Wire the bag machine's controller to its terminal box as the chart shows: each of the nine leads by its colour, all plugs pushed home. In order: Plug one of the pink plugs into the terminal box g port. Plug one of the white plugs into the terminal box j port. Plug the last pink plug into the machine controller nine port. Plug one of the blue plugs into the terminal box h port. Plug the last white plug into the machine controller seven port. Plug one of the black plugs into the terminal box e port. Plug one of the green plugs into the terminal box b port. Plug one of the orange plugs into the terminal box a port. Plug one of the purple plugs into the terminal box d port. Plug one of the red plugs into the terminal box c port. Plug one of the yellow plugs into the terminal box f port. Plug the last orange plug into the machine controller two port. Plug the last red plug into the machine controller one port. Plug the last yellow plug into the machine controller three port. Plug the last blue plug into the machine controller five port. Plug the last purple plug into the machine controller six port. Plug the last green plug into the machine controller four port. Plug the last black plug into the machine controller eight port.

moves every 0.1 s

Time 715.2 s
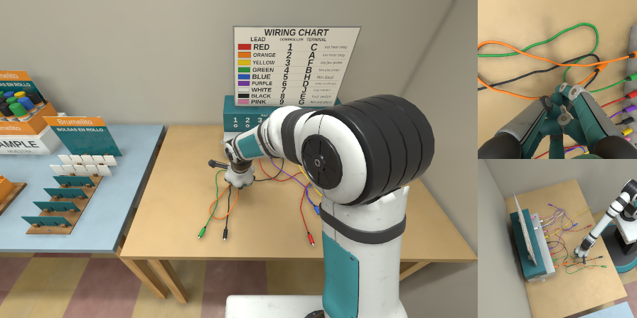C545 R501667379499597524594492533014t500525605i509494648m505509648r504491626l523509579e532541292 E500545

R503493481500502500500t500503493
R502495481500502500500r507493488
R502497481500502500500
R502498480500502500500t500503494
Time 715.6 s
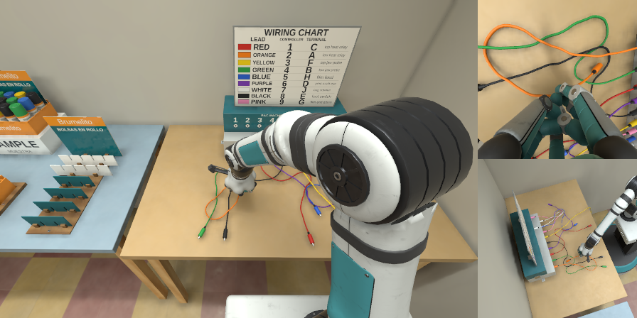C545 R501665371500597525595492531014t500524606i509494648m505509648r505490626l523509579e533538286 E500545

R502498481500502500500t500504494
R502499482t500504494
R501499487
Rt500503493
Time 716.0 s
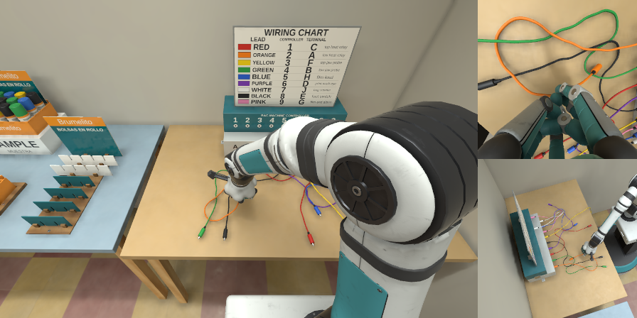C545 R501665365500597525595492529014t500525606i509494648m505509648r504491626l523509580e535537281 E500545

hold
hold
R501500499500501501500
Rt500504494
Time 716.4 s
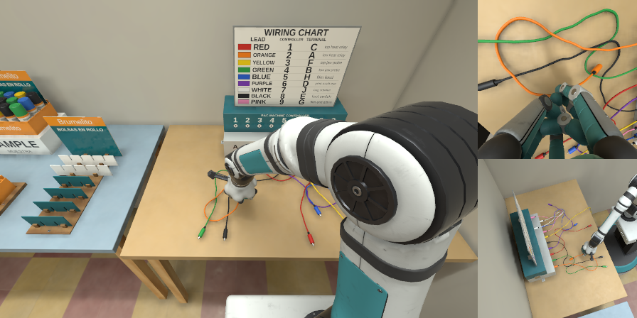C545 R501666365500597525596493529014t500524606i509494648m505509648r505490626l523509579e535537281 E500545

R501499499500500500500t500504494
hold
Rt500503493
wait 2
R500501498500502500500
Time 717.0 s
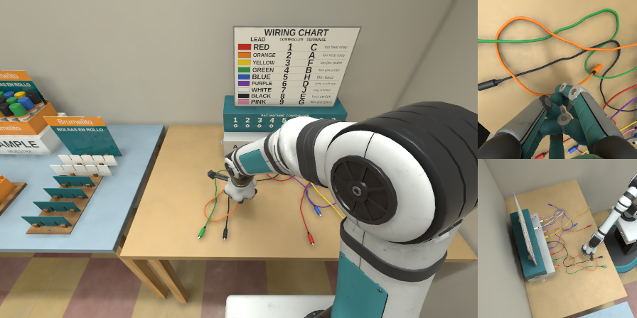C545 R501665365500597525595493529014t500524606i509494648m505509648r505490626l523509579e535537281 E500545

R497504495500506500500t500504494
R494507492500509500500t500504494
R493508492500510500500
R494508494500510500500t500503493
